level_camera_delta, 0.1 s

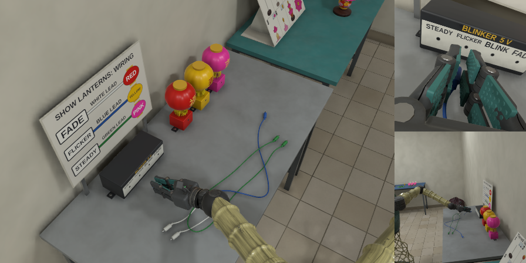R -121 1078 713, -80 32 50, 53 0 85, 11. Base. Camera 1142, 1 75 66, 100 -1 0

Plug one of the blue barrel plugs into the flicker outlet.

R493500509500500500495 B500500500
